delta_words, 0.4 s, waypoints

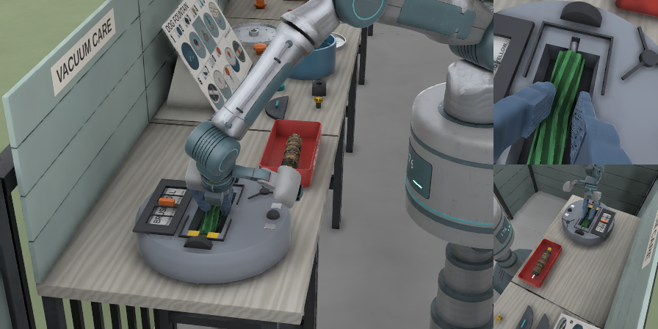R -66 896 1430, 3 83 55, 97 11 -21, 23. Camera 1815, -1 49 87, 100 2 0

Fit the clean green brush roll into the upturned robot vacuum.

R right 0 tipaway 0 open 15
